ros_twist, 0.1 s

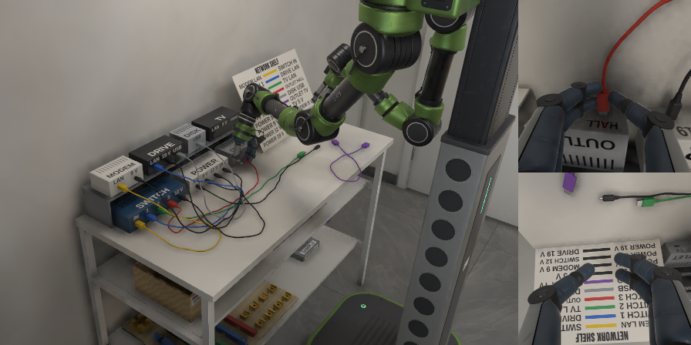R 497 -278 970, 44 0 -90, -1 100 0, 25, tips 0 -21 146, 12 20 146, -12 21 147. L 612 26 812, 3 -11 -99, 10 99 -11, 8, tips 0 12 144, 12 -12 146, -12 -15 146. Base. Camera -378 1372 1764, 49 -71 -51, -81 -58 3

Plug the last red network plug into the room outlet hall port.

right_twist: {linear: {x: 0.000, y: 0.000, z: 0.000}, angular: {x: 0.00, y: 0.00, z: 0.00}}
right_gripper: {position: 0.025}
right_thumb: {thumb_x: 0.000, thumb_y: 0.000, thumb_z: 0.000}
right_index: {index_x: 0.000, index_y: 0.000, index_z: 0.000}
right_middle: {middle_x: 0.000, middle_y: 0.000, middle_z: 0.000}
left_twist: {linear: {x: 0.026, y: -0.005, z: -0.001}, angular: {x: 0.00, y: 0.00, z: 0.00}}
left_gripper: {position: 0.000}
left_thumb: {thumb_x: 0.000, thumb_y: 0.000, thumb_z: 0.000}
left_index: {index_x: 0.000, index_y: 0.000, index_z: 0.000}
left_middle: {middle_x: 0.000, middle_y: 0.000, middle_z: 0.000}
cmd_vel: {linear: {x: 0.000, y: 0.000}, angular: {z: 0.00}}
